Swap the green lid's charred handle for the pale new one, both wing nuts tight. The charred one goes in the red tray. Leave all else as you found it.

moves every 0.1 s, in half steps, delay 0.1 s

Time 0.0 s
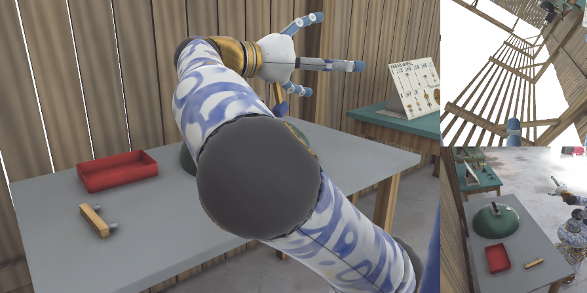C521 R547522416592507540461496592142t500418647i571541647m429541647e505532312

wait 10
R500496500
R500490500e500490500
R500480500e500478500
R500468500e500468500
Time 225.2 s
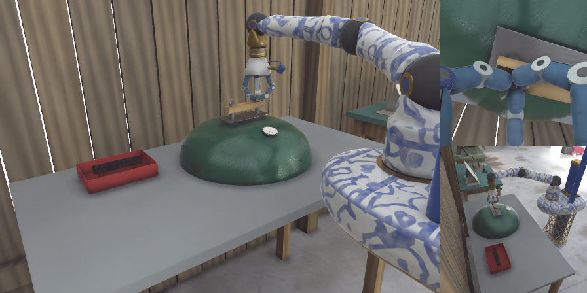C521 R530575547502600500404502471008t500489630i512500631m489509632e591519496

R500498500503566499500t500507495i484504492m513484486
R500498500501542498500t500506495i485506493m512484486
Rt500505496i485508494m511483487
Ri485510495m510483487
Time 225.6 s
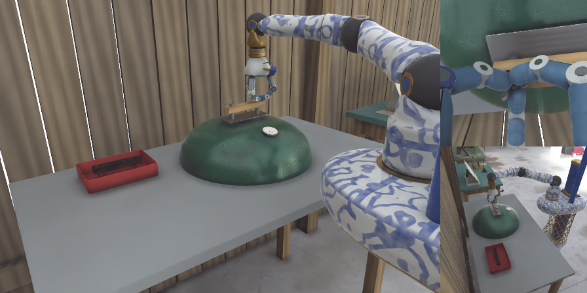C521 R530575547502600501400502508008t500490630i512498631m489510632e591518495

Ri486510495m509482487
Rt500503497i490506496m510488490
R499498502498498499500t500501499i497501499m503495497
R499498502498496499500t500499500i501500500m500501500
R500498500t500498500i501501500m499501500
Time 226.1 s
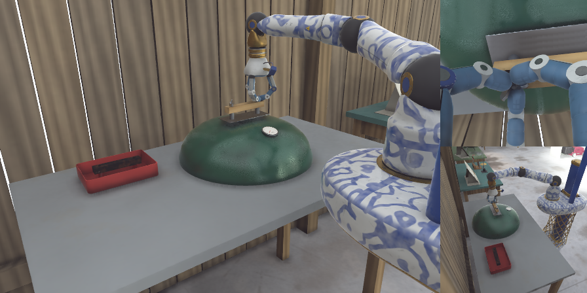C521 R530574547503600500400502506009t500489630i513498631m489509632e591518495

R500498500t500498500i501502500m498501500
R500498500t500497500i501503500m497501500
R500492500t500494501i505506500m495502500
R500470500t500488502i510513500m490504500
R500448496502496501500t500484502i516517500m486505500e497482496
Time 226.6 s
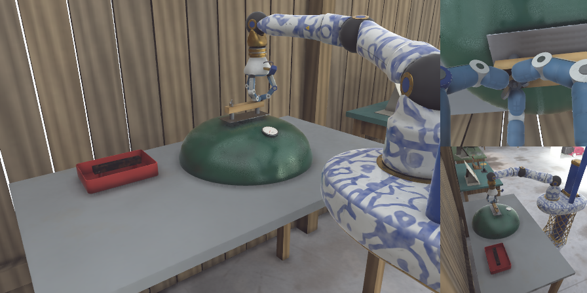C521 R530574547503600500400503506016t500485630i516499631m486512633e591517495

R503434479507484499500t500483506i521521505m483507507
R509432464514470498500t500483512i513512511m484507513
R511440445523454498500t500481514i510508513m486507511
R514452434528442498500t500482509i511507510m485508507
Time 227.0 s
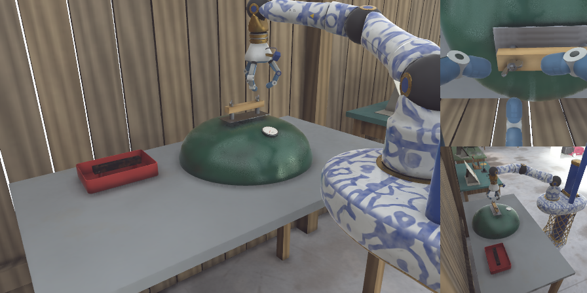C521 R530563544503600505400503498052t500468635i533517634m472517636e595510494

R517456428529438496500t500488504e582462478
R518458426529438496500e577470475
R515458427529438496500e574472471
R517458428529436496500e572480471
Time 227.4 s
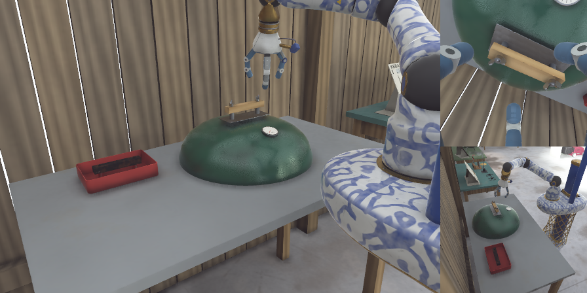C521 R533550529496596529413511453088t500448647i546526646m455526646e613501489

R516460430529438496500e572488471
R517460433526440497500e568496471
R515464441521446497500e559504475
R512472452519456498500e547510481
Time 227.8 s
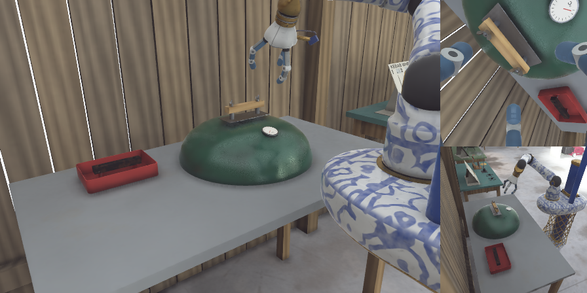C521 R537541514481587545443528423090t500447647i546526646m454527646e629498482

R508480466514468498500
R505486476510478498500
R503494488504488500500
hold
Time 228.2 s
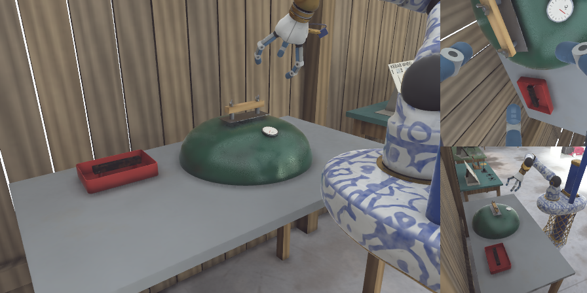C521 R538536507471582549463538415090t500447647i546526646m454527646e637499478

R499500502
hold
hold
hold
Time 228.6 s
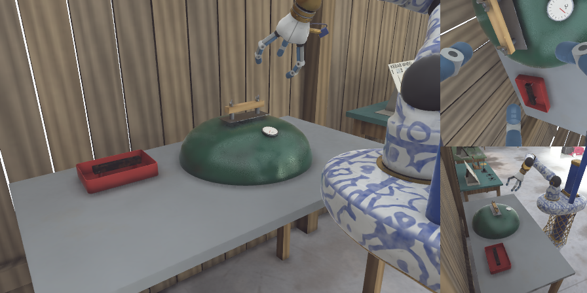C521 R538536506469582549466539414090t500447647i546526646m454527646e637500478

hold
hold
hold
hold
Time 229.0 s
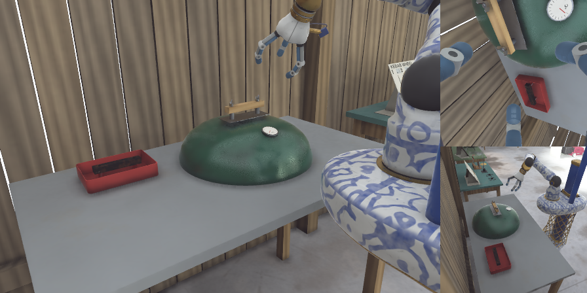C521 R538536506469582549466538414090t500447647i546526646m454527646e637500478

hold
hold
hold
hold
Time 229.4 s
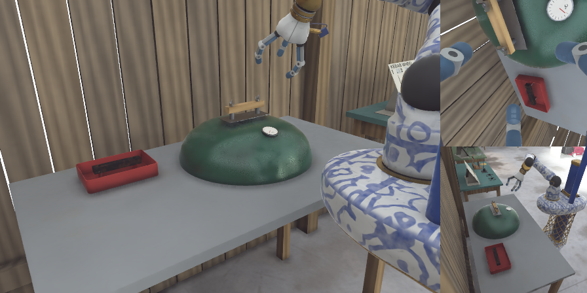C521 R538536506469582549466538414090t500447647i546526646m454527646e637500478

done
